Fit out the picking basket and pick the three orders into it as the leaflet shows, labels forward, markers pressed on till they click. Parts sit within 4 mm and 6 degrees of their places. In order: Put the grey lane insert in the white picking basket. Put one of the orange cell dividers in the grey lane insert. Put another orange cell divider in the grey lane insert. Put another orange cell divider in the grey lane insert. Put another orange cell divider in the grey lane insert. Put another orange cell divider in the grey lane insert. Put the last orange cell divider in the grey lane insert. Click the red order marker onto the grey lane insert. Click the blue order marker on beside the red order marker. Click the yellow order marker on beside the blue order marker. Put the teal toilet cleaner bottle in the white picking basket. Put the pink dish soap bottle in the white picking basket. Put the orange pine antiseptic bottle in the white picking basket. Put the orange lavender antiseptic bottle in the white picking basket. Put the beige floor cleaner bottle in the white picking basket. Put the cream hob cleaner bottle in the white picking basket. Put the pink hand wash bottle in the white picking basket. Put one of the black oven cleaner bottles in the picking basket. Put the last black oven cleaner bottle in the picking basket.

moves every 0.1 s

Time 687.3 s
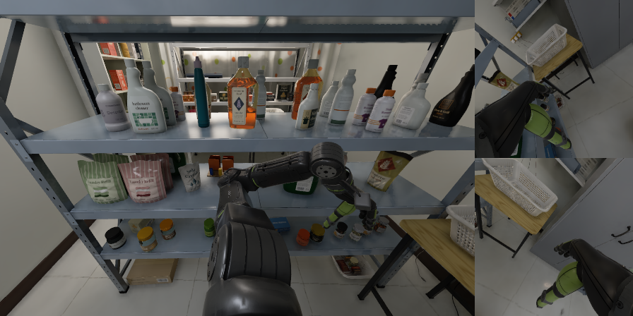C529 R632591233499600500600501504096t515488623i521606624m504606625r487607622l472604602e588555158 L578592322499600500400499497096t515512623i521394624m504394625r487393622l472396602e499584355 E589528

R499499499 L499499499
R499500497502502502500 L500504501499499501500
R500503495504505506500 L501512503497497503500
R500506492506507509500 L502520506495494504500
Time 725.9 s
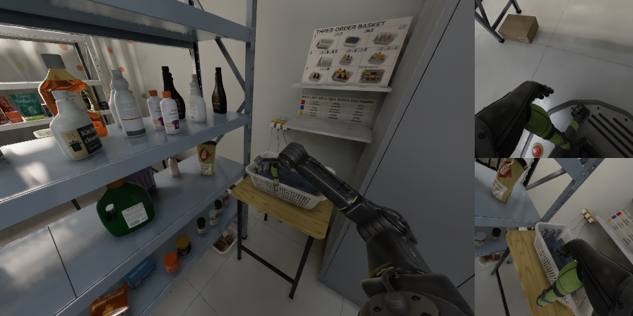C529 R541601389503599514494486599096t515490624i521599626m504603625r487604621l472603603e594589315 L444741213538586535589456512096t515512623i521394624m504394625r487393622l472396602e464626162 E471529

hold
hold
hold
hold
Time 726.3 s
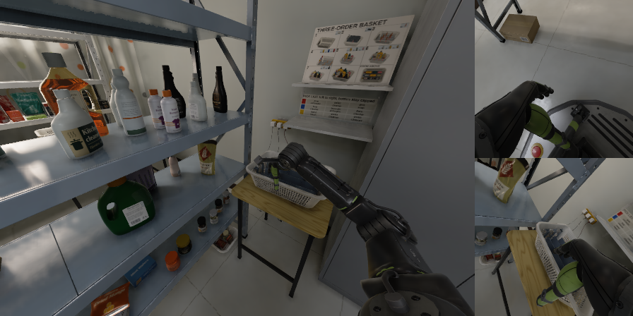C529 R541601388503599514494487599096t515490624i521599626m504603625r487604621l472603603e595589313 L444741212538586535589456512096t515512623i521394624m504394625r487393622l472396602e464625160 E471529

hold
hold
hold
hold
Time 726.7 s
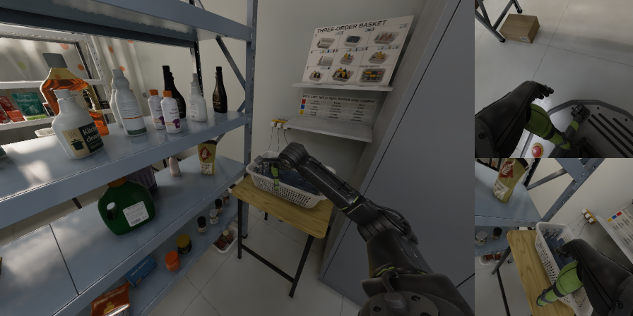C529 R541601388503599514494486599096t515490624i521599626m504603625r487604621l472603603e595589314 L444741212538586535589456512096t515512623i521394624m504394625r487393622l472396602e464625161 E471529

hold
R499503500e500504500 L500504500e500504500
R499511500e500512500 L500512500e500512500
R499519500e500519500 L499519500e500519501
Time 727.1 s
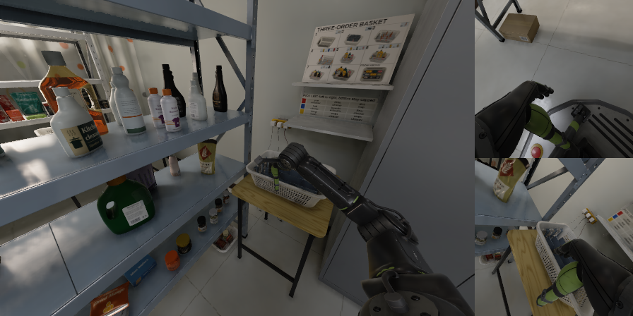C529 R541601388503599514494486599096t515490624i521599626m504603625r487604621l472603603e595589313 L445741212538586535589456512096t515512623i521394624m504394625r487393622l472396602e464626161 E471529

R499524500e501522499 L499524500e501523504
R499524500e501522499 L500524501e501523504
R498522500e501521499 L500522501e500522502
R498519500e500520500 L499520500e500520500
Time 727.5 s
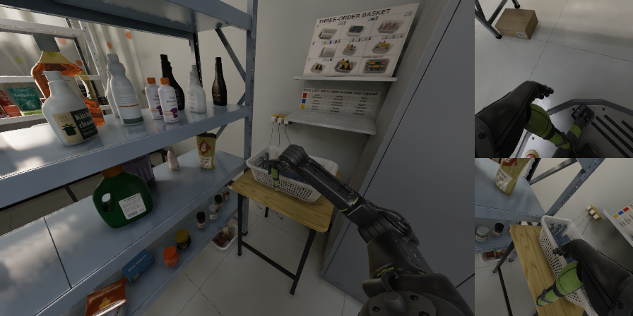C529 R541603388503599514494487599096t515490624i521599626m504603625r487604621l472603603e595589313 L445743212538586535589456512096t515512623i521394624m504394625r487393622l472396602e464626162 E471529

R499517500e500520500 L499518499e500519498
R499513500e499518502 L500513500e500517494
Re499510502 L500506500e500509494
hold
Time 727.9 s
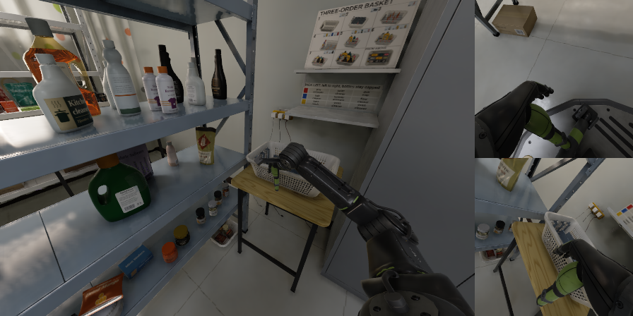C529 R541601388503599514494486599096t515490624i521599626m504603625r487604621l472603603e595588314 L444740212538586535589456512096t515512623i521394624m504394625r487393622l472396602e464625161 E471529

R499499501
hold
hold
hold
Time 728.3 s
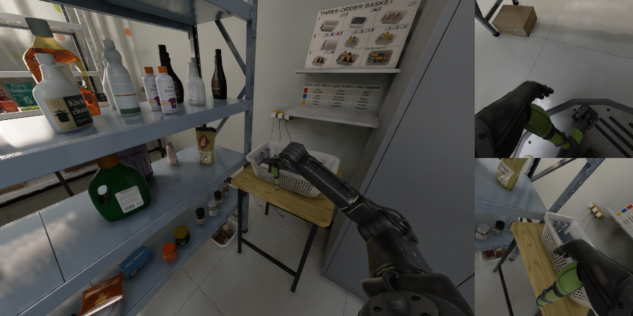C529 R541601388503599514494486599096t515490624i521599626m504603625r487604621l472603603e595588313 L444741212538586535589456512096t515512623i521394624m504394625r487393622l472396602e464625161 E471529

Lr500502500
Li501500500m501500500r500520501l501508504
Li502500500r501551487l503537506
Li502500500m502500500r502562458l507561486
Lr502542447l506553460
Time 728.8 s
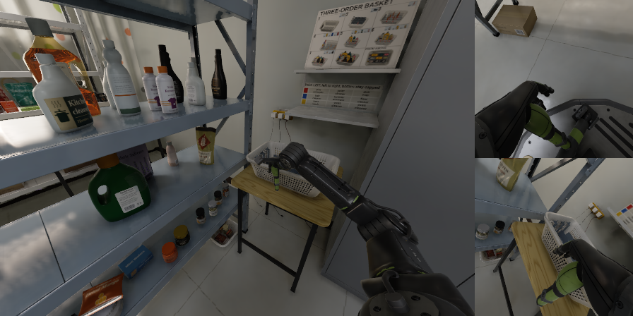C529 R541601388503599514494486599096t515490624i521599626m504603625r487604621l472603603e595588314 L444741212538586535589456512096t515512623i523395624m505394625r488445607l474435607e464625161 E471529

Lr502515462l505527456
Ll501504474
Ll500500491
L498498501t500495501i501508501m500506500r500500497l500499495
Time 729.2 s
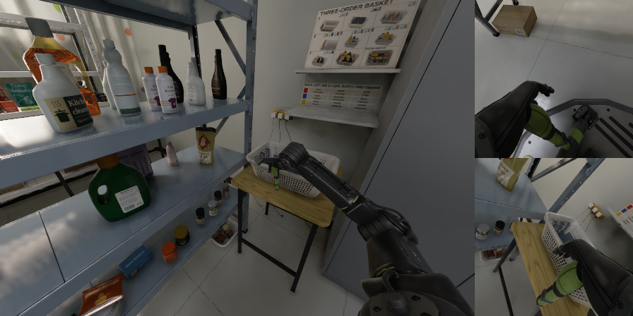C529 R541601388503599514494486599096t515490624i521599626m504603625r487604621l472603603e595588314 L444741212538586535589456512096t515512623i523394624m506394625r490460569l479461564e464625161 E471529

L490490507498503504500t500488501i501515501m500512500
L482481515496507508500t500487501i500514501m500512500
L475473521495509510500t500487500i500511500m500512500l500500499e486497493
L470468525494510512500t500488500i500511500m500512500e479498493
